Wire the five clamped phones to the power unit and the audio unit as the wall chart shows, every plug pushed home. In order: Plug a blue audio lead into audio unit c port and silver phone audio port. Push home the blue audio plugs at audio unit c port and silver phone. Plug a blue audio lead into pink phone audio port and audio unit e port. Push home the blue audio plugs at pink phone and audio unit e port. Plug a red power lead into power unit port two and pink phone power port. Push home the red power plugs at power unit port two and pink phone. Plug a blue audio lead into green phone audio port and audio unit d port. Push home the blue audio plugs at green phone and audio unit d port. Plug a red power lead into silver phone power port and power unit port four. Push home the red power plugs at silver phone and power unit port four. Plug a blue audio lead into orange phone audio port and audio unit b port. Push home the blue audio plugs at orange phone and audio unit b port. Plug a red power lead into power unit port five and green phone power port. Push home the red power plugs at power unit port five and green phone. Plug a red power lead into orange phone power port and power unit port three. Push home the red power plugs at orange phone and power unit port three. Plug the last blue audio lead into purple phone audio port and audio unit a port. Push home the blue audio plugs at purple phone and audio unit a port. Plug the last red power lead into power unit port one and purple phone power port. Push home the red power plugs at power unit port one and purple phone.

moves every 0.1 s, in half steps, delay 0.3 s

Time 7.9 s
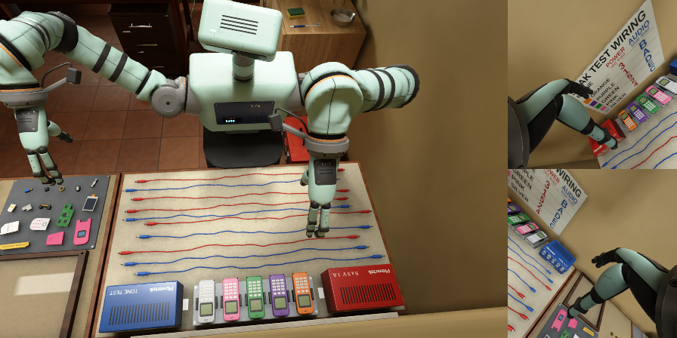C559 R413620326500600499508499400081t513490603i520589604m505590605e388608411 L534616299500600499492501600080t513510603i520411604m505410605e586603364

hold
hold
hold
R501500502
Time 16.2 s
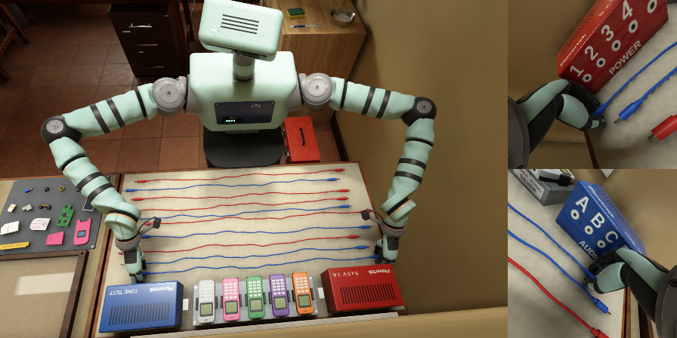C559 R429722291500600500506500400019t514538603i518569605m503569605e380653367 L613722301500600500492500600017t512475604i520445605m505445605e633649389

Ri502488500m502488500
Ri501489500m500488500 Lt501502501
Rt501508498i500499500m500499499
Rt503526491i499493498m499493497
Rt505537481i498486495m499487494
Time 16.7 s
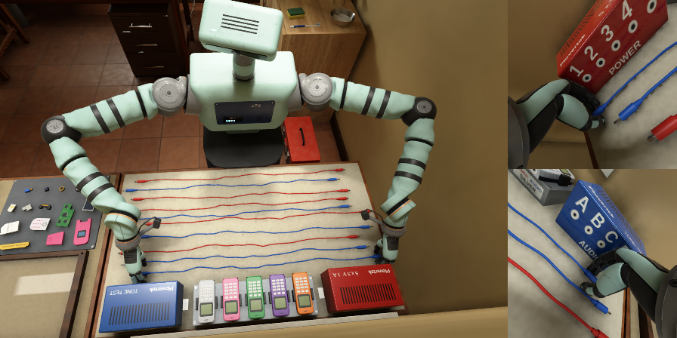C559 R429722291500600500506500400022t513526604i520561605m506561605e380653367 L613722301500600500493500600017t512475604i520445605m505445605e633649389

R500498500
R501498497t502517491i499489497m500491497
Rt501509496i499493498m500495498
R501500497t500502500i500497500m501499500
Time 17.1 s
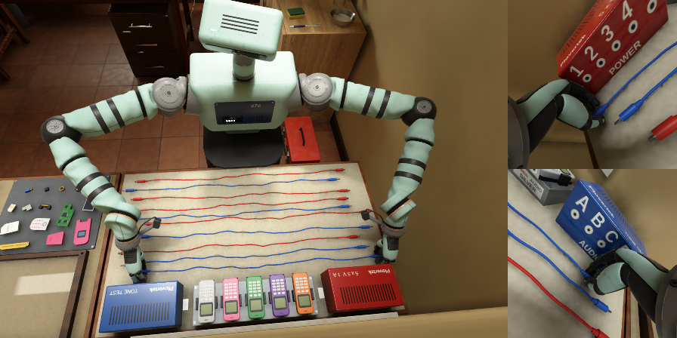C559 R429722291500600500506500400003t514542600i519557605m505556604e380653367 L613722301500600500493500600017t512476605i520445605m505445605e633649389

Rt499496502i500501500m501502501
R501500497t499496502i500502500m500503501
R501502497t500496501i500503500
Rt499496501m500502500 Lt501502500
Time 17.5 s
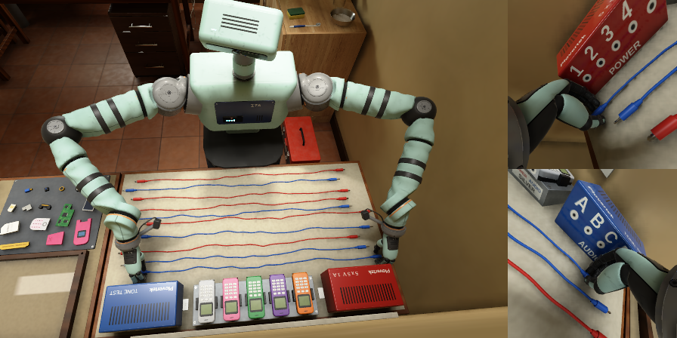C559 R429722291500600500506500400005t514540601i519557605m505557604e380653367 L613722301500600500493500600017t513476605i520445605m505445605e633649389

Rt499485502i501496501m500496501
Rt499484502
Ri500495500
Rt500496501i500496500m500498500
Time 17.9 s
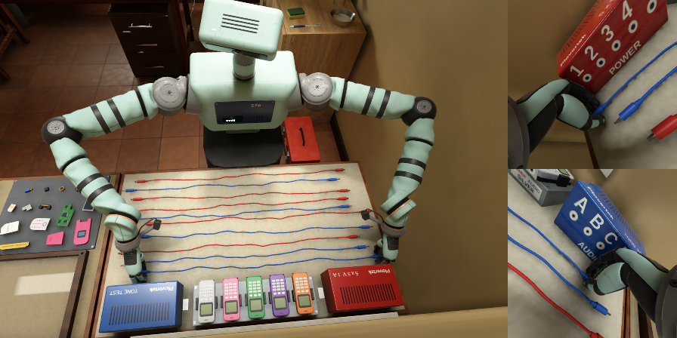C559 R429722290500600500506500400013t513534603i520560605m505559605e381653366 L613722301500600500492500600018t513476604i520445605m505445605e633649389

Ri500496499
Rt500503500i500496500m500496500 Lt500498500i500502500m500503500
R499500503t500506500i500494500m500494500 Lt500496500i500504500m500504500
L500496500m500505500
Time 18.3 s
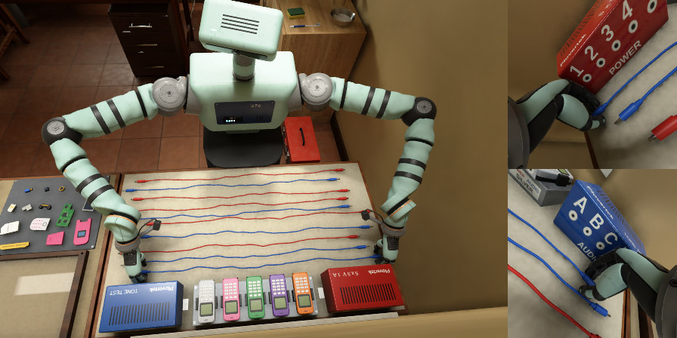C559 R429722290500600500506500400020t512523605i520555606m505555606e381653366 L613722301500600500493500600018t513476604i520445605m505445605e633649389

Rt500506500i500501500m500494500 Lt500495500i500504500m500505500
Rt500507500m500494500 Lt500496500i500504500m500505500
Rt500508500m500494500 Lt500498500i500504500m500505500
Rt501506498i499497499m500498498 Lt500501500i500505500m500499500
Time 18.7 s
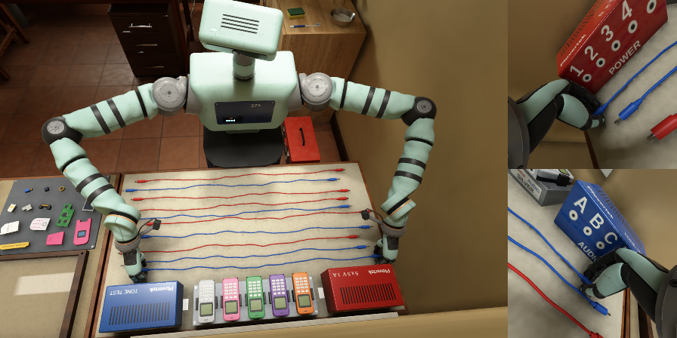C559 R429722290500600500506500400011t512526605i520549606m505549606e381653367 L613722301500600500492500600011t513473604i520449605m505450605e633649389

Rt501512495i499493498m500495496 Lt500497499i500501500m500501499
Rt502518492i499490497m499493495 Lt501490497i500502499m500504498
Rt501518493m499492496 Lt501484495i499504498m499507497
Lt501483494i498507497m499508496
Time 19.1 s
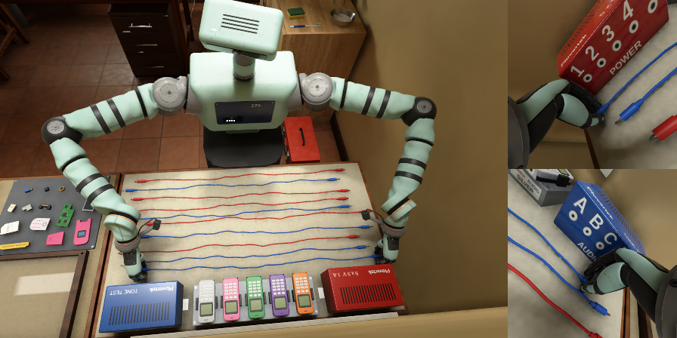C559 R429722290500600500506500400008t513528606i520550605m505547606e381653367 L613722301500600500493500600008t513473605i520453606m505452606e633649389

hold
Ri498493498 Lm500508496
R501494502 L499492503
R500474506 L499470507i499507497
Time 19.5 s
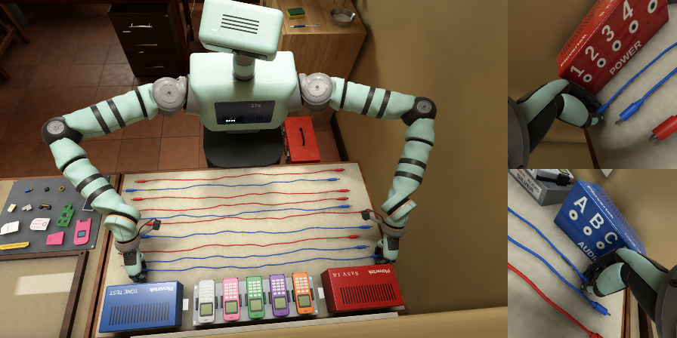C559 R429722290500600500506500400006t513530604i520548605m505547605e381653367 L613722301500600500493500600005t513470604i519452605m505453605e633649389

R500450511 L498446510
R497436514500498500500 L491432515500502500500
R500434515500492500500 L480432515500506500500
R501448513500482500500 L450450510500516500500
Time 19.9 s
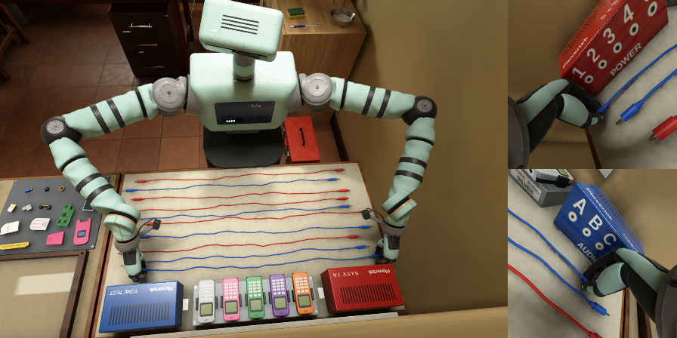C559 R429718291500600500506500400005t513530604i520548605m505547605e380650368 L613718301501600500492500600005t513470604i519452605m506453605e633646391

R504466509500472500500 L419472504500526500500
R504482505500468500500 L404488499501530502500
R503492503500468500500 L399496497501532502500
R504496505500468500500 L399496497500534500500e484506452
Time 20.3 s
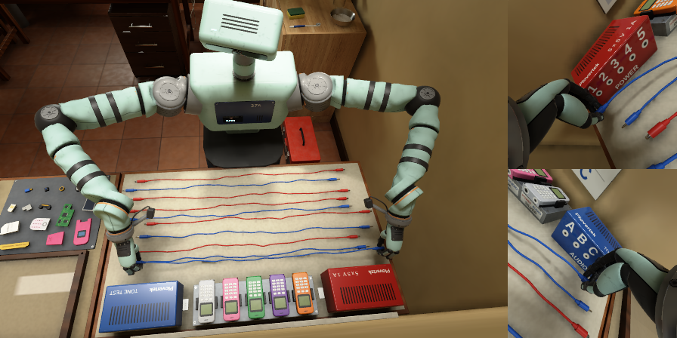C559 R429706293500600500516500401005t513530604i520548605m505547605e378645372 L605706304501600499501501600005t513470604i519452605m506453605e633643392

R505498507500468500500 L400496499500534500500e478502448
R505498507500468500500 L399496502500532500500e479512450
R504496505500468500500 L399496502501532502500e472514444
R506496504499466498500 L400498499501534502500
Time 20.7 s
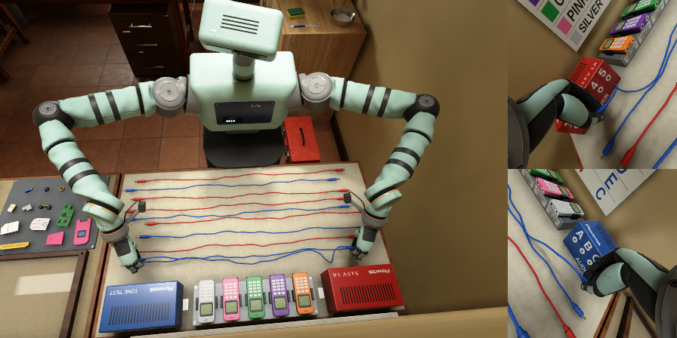C559 R430705294500600500540500409005t512530604i520548605m505547605e378645373 L582705303501600500526500596005t513470604i519452605m506453605e630644383

R506496504499466498500 L400496499500534500500
R505498507500468500500 L402496498498532501500
R507496506500468500500 L400496499499532503500
R507496506500466500500 L400498501501532502500
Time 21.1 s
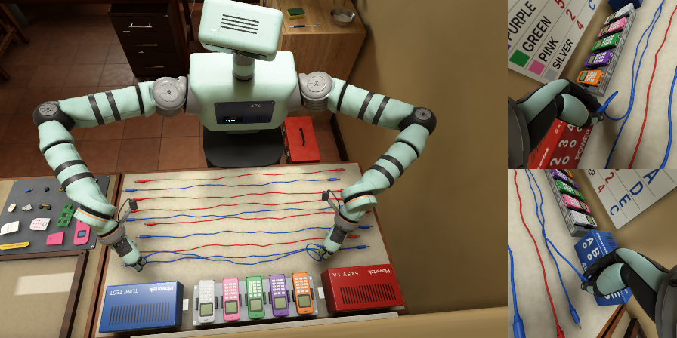C559 R431705295500600499562499422005t512530604i520548605m505547605e378646373 L560705302501600500550499587005t513470604i519452605m506453605e623646371

R505496507500466500500t501516494i499492497 L400498501500534500500
R506496504500468500500 L402496498498534501500
R506496504501468502500 L402496498499532503500
R505498507501468502500e512508477 L402496500501532502500
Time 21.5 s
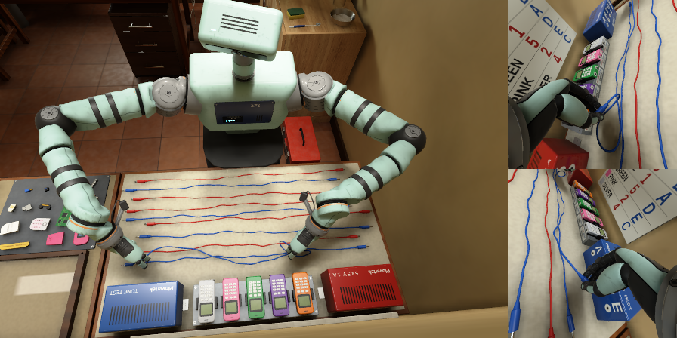C559 R432705295501600500580499440005t512530604i520548605m505547605e379648371 L537705302501600500570499571005t513470604i519452605m506453605e612650358

R507496506500468500500 L402496500500532500500
R507496506500468500500 L402496500498532501500
R507496506500468500500 L400496501498532501500
R507496506500468500500 L402496500498532501500e409516469
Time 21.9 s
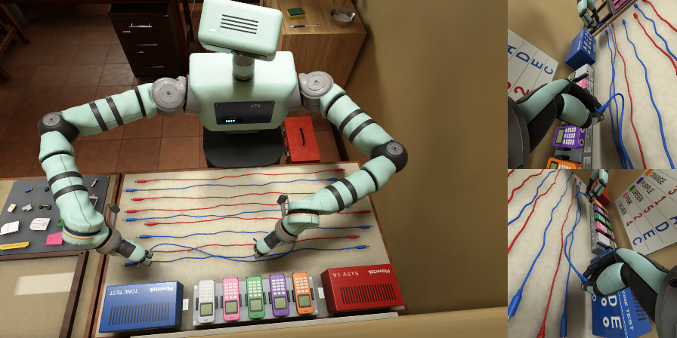C559 R433705296500600500592500462005t512530604i520548605m505547605e380650367 L514705301501600501586499551005t513470604i519452605m506453605e596653347

R506496504500468500500 L402496500499534503500e405518475
R507500501500468500500 L403498498499532503500
R508506494500470500500 L412502492498530501500
R508520479501478502500 L440520477498520501500
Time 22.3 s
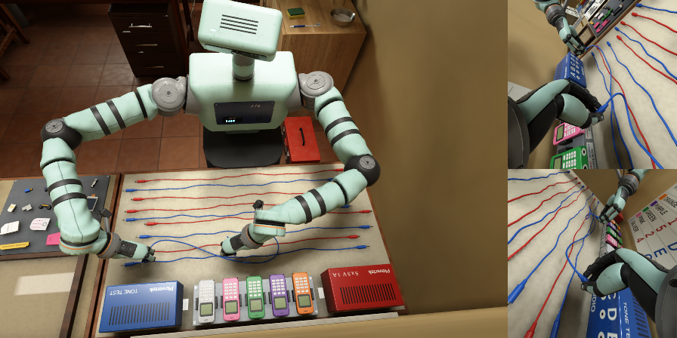C559 R434705297500600500599500486005t512530604i520548605m505547605e383653363 L492704301501600500596499527005t513470604i519452605m506453605e575657340

R507532466499488503500 L471534462498510501500
R508524462 L493528457498504501500
R506510469 L505514465
R505500485 L507504482
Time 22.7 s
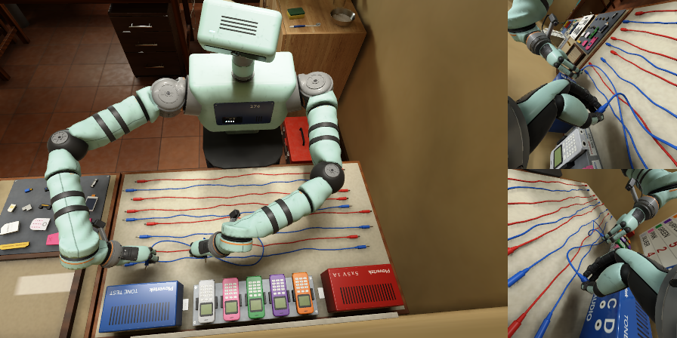C559 R436709293500600501600500506005t512530604i520548605m505547605e389658355 L475708297500600500600500508005t513470604i519452605m506453605e555663340

hold
R500496504
hold
hold
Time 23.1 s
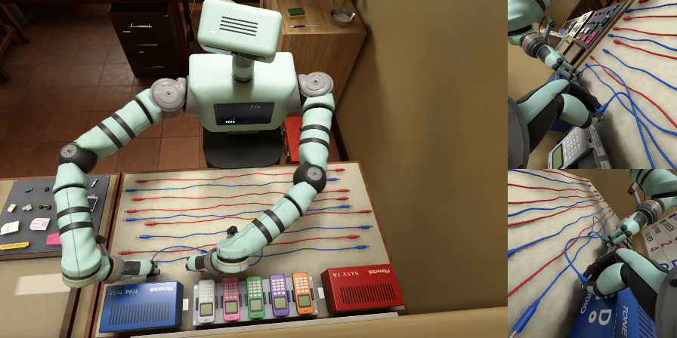C559 R436712287500600500600500507005t512530604i520548605m505547605e392660352 L474712290500600500600500507005t513470604i519452605m506453605e550664341

Rt501515494i498491496
R503496503 L504496505
R505496502500498500500 L507496506
R503496503
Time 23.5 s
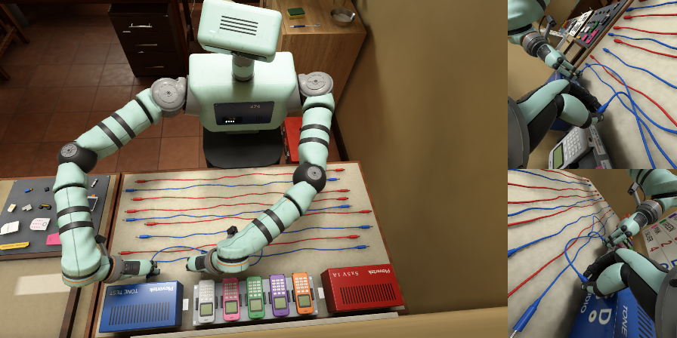C559 R436712287500600500600500506005t512530604i520548605m505547605e392660352 L474711290500600500600500507005t513470604i519452605m506453605e550664341

hold
Lt502485494m499509496
hold
R501498502 L503496501
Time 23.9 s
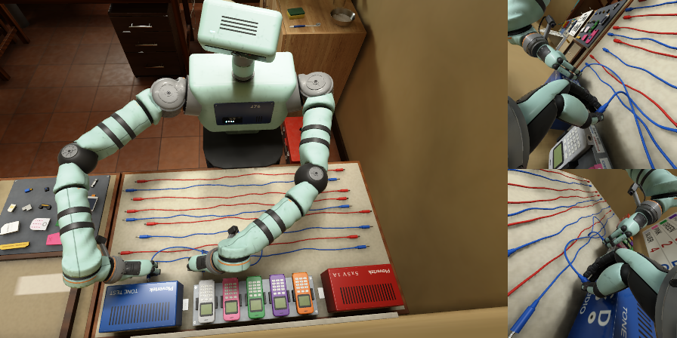C559 R437712287500600500600500507005t512529604i520547604m505547605e392660352 L475711290500600499600500507005t513470604i519452605m506453605e551665341

R501500497498502501500 L503496497500502500500
R500500496 L501496493
R500498496 L503498492501502502500
R502496495 L504498494
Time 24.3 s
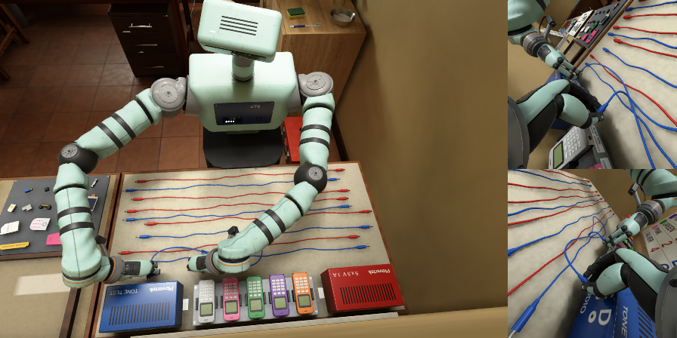C559 R436712287500600500600500507005t512529604i520547604m505547605e393661352 L475711290500600500600500506005t514470604i519452605m506453605e550665341

R504496494 L504496494500500500500
R504496494 L503496497
hold
R502496499
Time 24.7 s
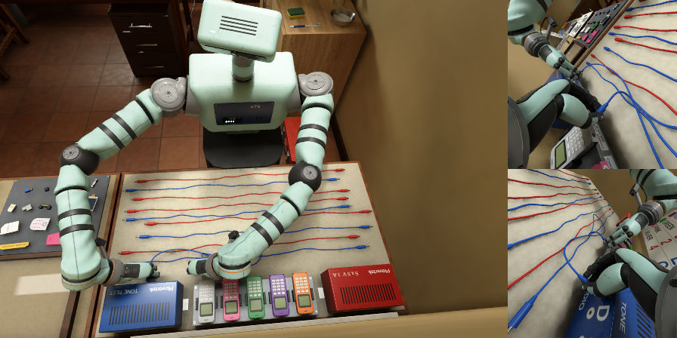C559 R436712285500600500600500507005t512529604i520547604m505547605e394661350 L475711287500600500600500505005t514470604i519452605m506453605e546664342

hold
hold
R501496497 L504496498
R502496495 L505496496
R502496495 L506498498
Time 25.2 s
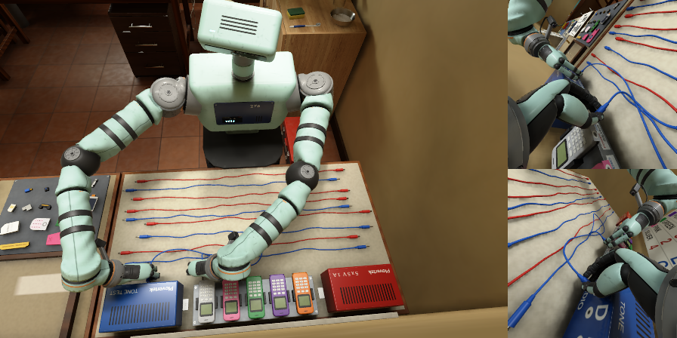C559 R436712285500600500600500507005t512529604i520547604m505547605e394661350 L475712287500600500600500506005t514470604i519452605m506453605e545664342

R502496495 L507498497
L506498498
R501496497
R501496497
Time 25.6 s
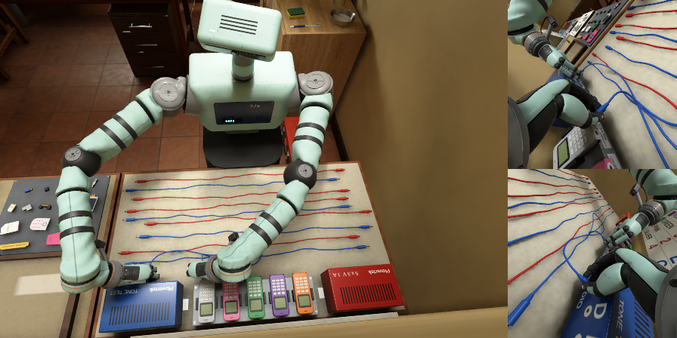C559 R436712284500600500600500507005t512529604i520547604m505547605e395661349 L475711286500600500600500506005t514470604i519452605m506453605e543664342

Lt500486495m498510495
Rt500511497i499494498m500494497 Lt500489496i500505498m499507496
R503496501t500504499i500498499m500498499 L503498503t500496499i500502499m500503499
R502496504t500499500i500501500m500501500 L503496503t500501500i500499500m501500500
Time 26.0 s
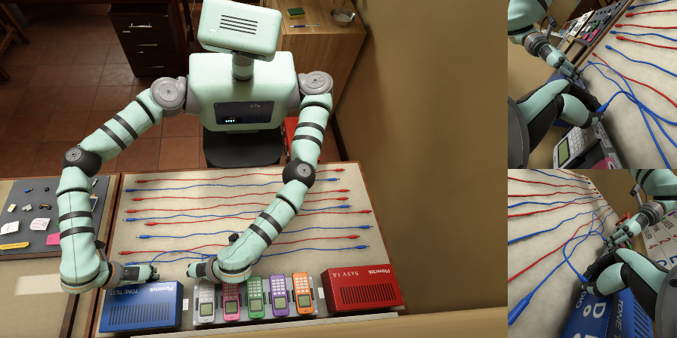C559 R436712284500600500600500507005t512529604i520547604m505547605e396661349 L475711286500600500600500505005t514470604i519452605m506453605e543664342

Rt500499500m500501500 Lt500501500i499499500m500499500
R502496504497500499500t500499500i500502500m500502500 L502496506497500499500t500501500i499498500m500498500
R501498508488500498500t500498500i500502500m500502500 L502496510488500498500t500502500i500497500m500498500
R501498513478500499500t500497500i500504500m500503500 L502496514478498499500t500503500i500497500m500497500
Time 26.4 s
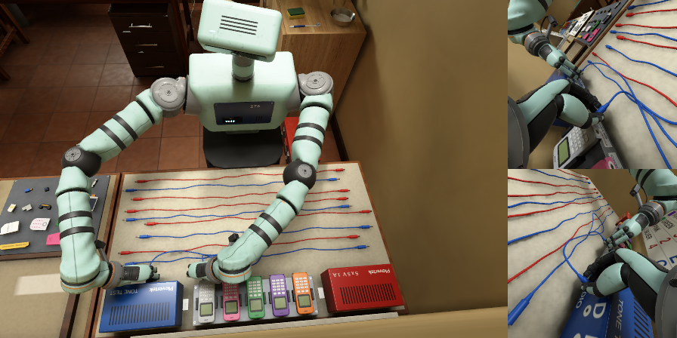C559 R436712284500600499600500507009t512527605i520548605m505549606e395661350 L475711285500600500600500506008t514472604i520451605m507451606e543664342

R500496515471500497500i500503500 L501496519471498497500
R501496517466500497500m500504500 L502498521466500497500i500498500m499496499e551486493
R499498518464500498500 L502498521465500500500t499501500e543482495
R498500516465500495500i500501501 L501500519465500500500m499498500e532484498
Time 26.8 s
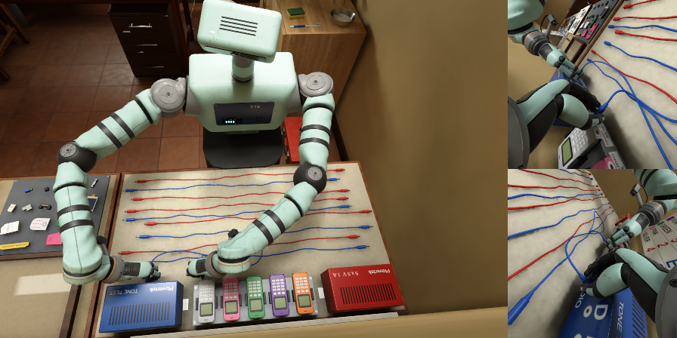C559 R436712285501599485600500506014t512525605i520552604m505552606e389661356 L475712287502599485600499507013t514474604i519448605m507448606e553664340

R500500515465500495500 L501500517464500498500
R500500515464500498500i500501501 L501500517464500498500i501499500
R500498515464498498500i500501500 L501500519466500497500
R500498515466498497500 L501502519466500497500
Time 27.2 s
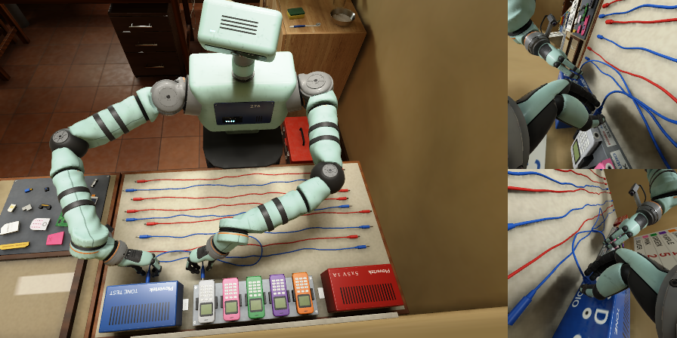C559 R436712287503591458600499506017t512524605i520553605m505554606e381661367 L475712290503591459600500507016t513475604i519447605m506445605e562659339

R502500514471500497500 L502500514469500498500
R502500510475500498500 L500498511475500498500
R500498506487500499500 L500498506487500499500
R502496504496500500500 L502498504496500500500
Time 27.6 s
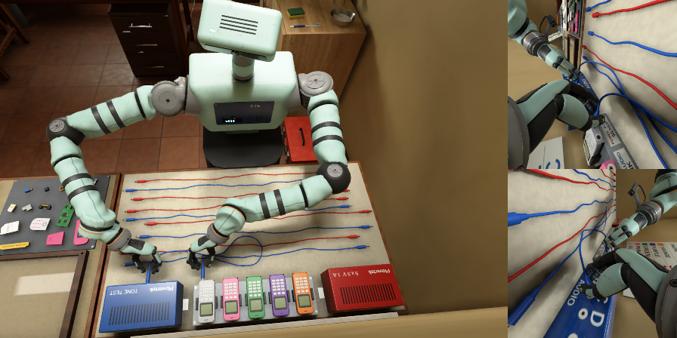C559 R436712290505577437600500507018t512524605i520554605m505555606e376661375 L475712293504578437600500507017t513475604i520446605m506445605e566662340

hold
hold
R502500504t500504500i500497500m500496500 L503498501498500501500t500498500i500502500m500503500
R502502504503500501500t500506500i500495500m500494500 L502500499t500496500i500504500m500505500
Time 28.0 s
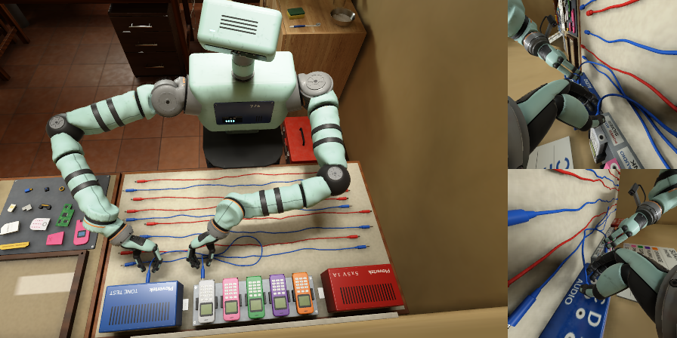C559 R436712290505573432600500507018t512524605i520554605m505555606e375661377 L475712293505574432600500507017t513475604i520446605m506445605e566664340

R501500502i500495500m500494500 Lm500505500
Rt500506500i500495500m500494499 L501498502t500496500i500504500m500506499
Rt500505500i500495500m500494499 Lt500497500i500504500m500506499
Rt500505500i500494500m500494500 Lt500497500i500504500m500505500
Rt500501500i500494500m501500500 Lt500497500i500505500m500504500
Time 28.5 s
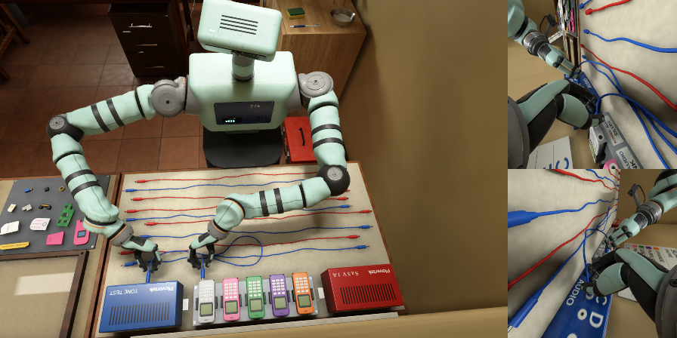C559 R435713290505574433600500507007t512529605i520550605m505549606e375662377 L475713293505573432600500507009t513472604i520449605m505450605e566664340

Ri500494499 Lt500501500i500505500m500499500
Ri499494498 Li499505500
Rt501509497i498497499m499494498 Lt500494498i499502499m499504498
R502496499t501515495i498496498m499492497 L504496498t501487496i498503498m499508497
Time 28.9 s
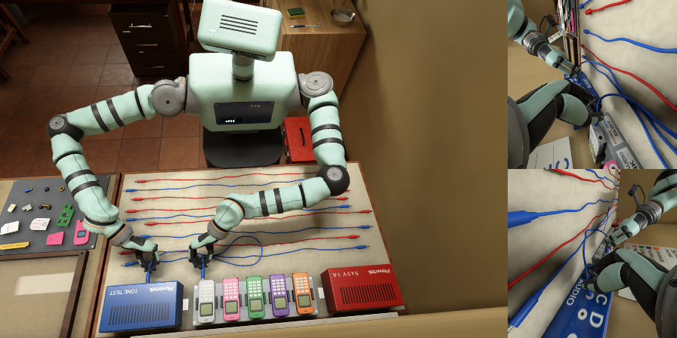C559 R435713290505574433600500507001t513531605i521544606m506547606e375662377 L475713293505573432600500507003t513470605i521454605m506454606e566664340

R503496497t501513496 L505496496t501483494i498505497m499510496
R501496493t501511497i499497499m500494498 L505498491
R501498491t501512496m499493497 L506498489
Rt501514495i499496498m499492496
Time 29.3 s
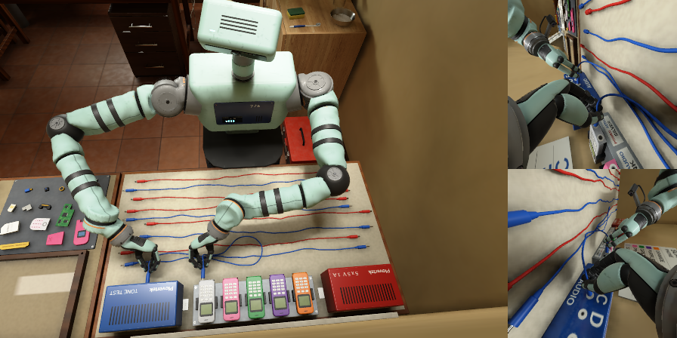C559 R435713290505574433600500507000t513533605i520541605m506546606e375662377 L475713293505573432600500507000t513468604i519457605m505454606e566664340

Rt501516494i498494498m499491496
Rt501517493i498494497m499490495
Rt501518493i498493497m499489495
hold
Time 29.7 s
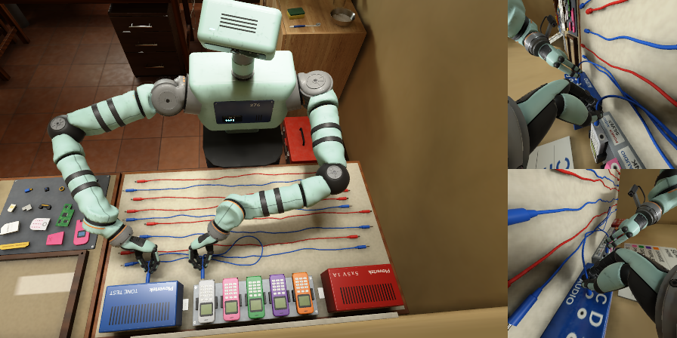C559 R435713290505574433600500507000t514533605i520541605m506547606e375663376 L475712292504573432600500506000t514467604i519457604m505453606e566664340

Rm498489495
R502500495
R501500491 L508502488
R500498485 L511502485
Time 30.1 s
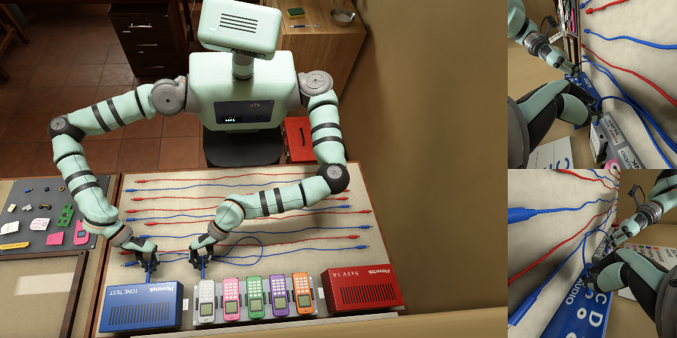C559 R435713289505574433600500507000t514534605i520541605m507547606e375663376 L475712292504573432600500506000t514467604i519457604m505453606e566664340

R501498482 L513502479
R500500480 L511504476
R501502482 L510504478
R501502482 L510504478
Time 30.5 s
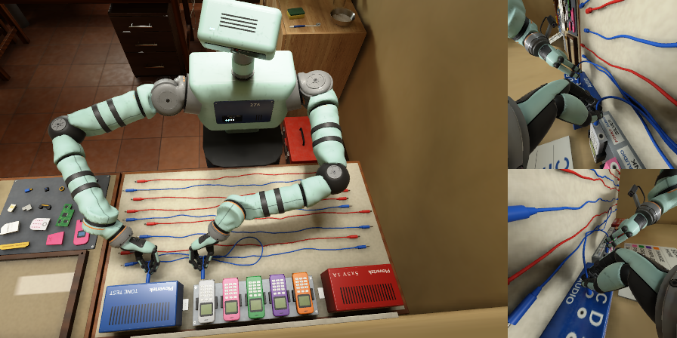C559 R435713289505574433600500508000t514534605i520541605m505547607e376664375 L475712291504573432600500506000t514467604i519457604m505453606e566664340

R499500483 L512502477
L513500479
R502500484 L510500478
R504500483 L507502480
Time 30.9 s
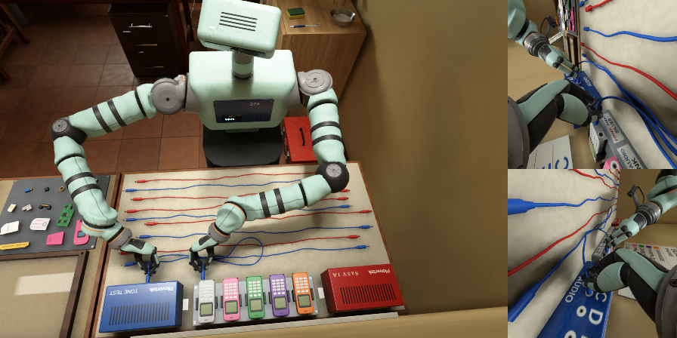C559 R435713288505574433600500508000t514534605i520541605m506547607e376664374 L475713291504573432600500506000t514466604i519457604m505452606e566664340

L508502479
R502502484 L511502480
hold
hold
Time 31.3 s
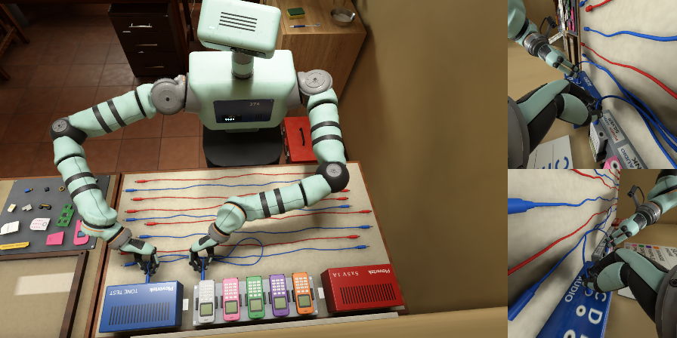C559 R435713288505574433600500508000t514534605i520541605m506547607e376664374 L475713290504573432600500506000t514466603i519457604m506452606e565664340

R502502488 L509502485i499505498
R502500495t500511496i498498499m499493496 L506500493t500493497i500501499m499507496
R501498502t499499498i500507500m500501497 L504498500t499502500i500494500m500499498
R502498506t498491499i501512500m500507498 L502496506t499509501i501489501m500494499
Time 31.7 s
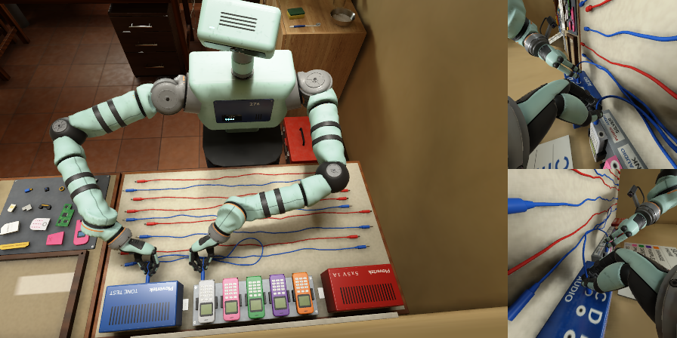C559 R435713288505574433600500508000t514534605i520541605m506547607e376664375 L475712291504573432600500506000t514466603i519457604m506452606e566664340

R502496506t499489500i500514501m500507499 Lt499511501i501489501m500494499
R501492508500500500500t499489500m500507500 L501492508t499509501i500492501m500494500
R500478511509500501500t500495500i500504500m500503500 L500478511509500501500t499504500i500497500
R500464511518500501500t500499500 L501464513520500502500t500501500m500499500
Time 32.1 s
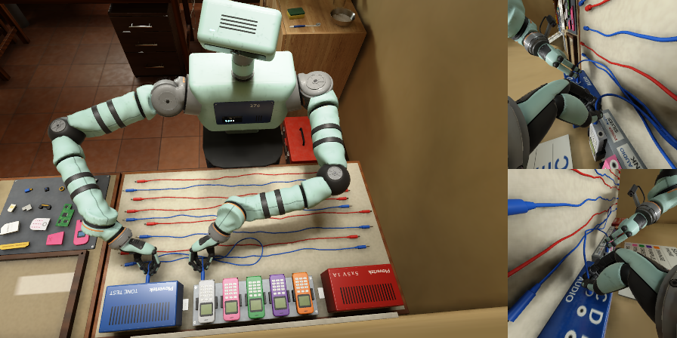C559 R436713288505574433600500507007t513530604i520549605m505551605e376663376 L476713290505573432600500507008t513470604i520450605m505449605e566664340

R500456511527500502500m500499501 L507456512529498503500i500501500
R500456511533502501500 L518454512534496503500
R496464506535508500500 L541464511535494505500e528456504
R493476503535510500500t500501500 L563478510534490507500
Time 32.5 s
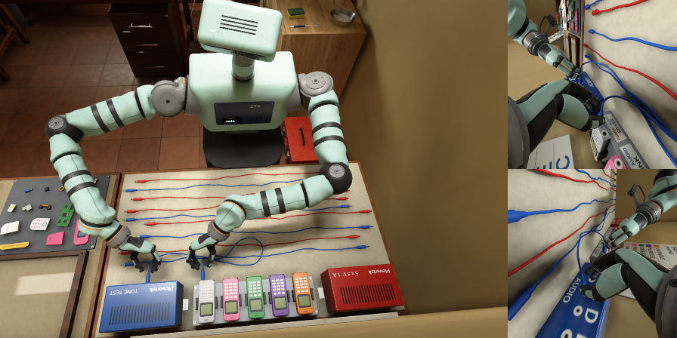C559 R435708290505580440600500507020t513523604i520555605m505555605e376658375 L475708293504580440600500507019t513476604i520445605m505445605e566656339

R493486503532512499500 L578490510534486507500
R492494501532514499500 L586494509533486506500
R489494500530518500500 L588496508533484506500
R489494500528520499500 L593496509531480506500
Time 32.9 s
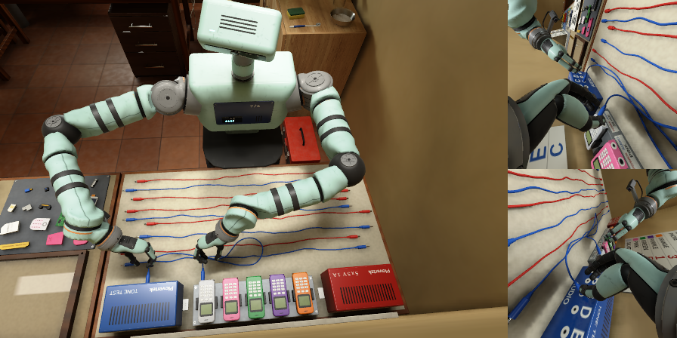C559 R433702292502593463600498501018t513524604i520555605m505554606e379655370 L486702295504593463599502514018t513476604i520445605m505445605e576649341

R488496503524524496500 L598498511526476506500
R488496503519528499500 L602498511522472506500
R488496503514532498500 L602498511517470504500
R488494503510534498500 L599498512512468502500e565482542
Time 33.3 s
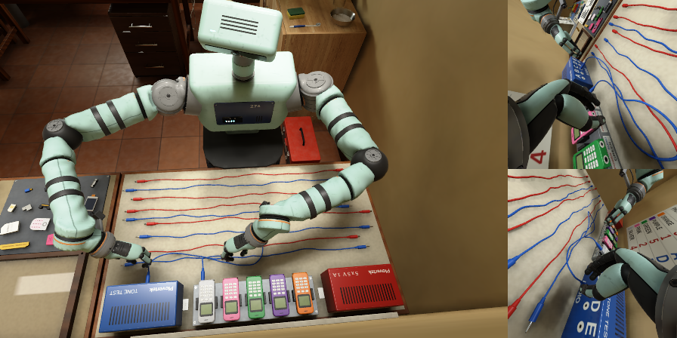C559 R431702292500599485599498486018t513524604i520555605m505554606e381655367 L505702297502599486596502528018t513476604i520445605m505445605e592649346

R489496505506534498500 L592498513507464501500
R489496505504534498500 L588496513502464499500
R489494505502534499500 L585496512499466498500
R489494505500534500500 L583496511500466500500
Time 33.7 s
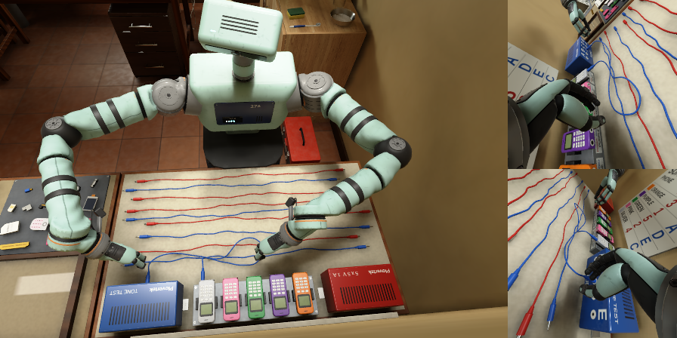C559 R428702293500600496592499462018t513524604i520555605m505554606e379652369 L527702300501600497586501550018t513476604i520445605m505445605e608646356

R491496504500534500500 L581498511500464500500
R491496504500534500500 L582498513500464500500
R488496503500534500500 L583498511499466498500
R488496503499534498500 L581498511499466498500
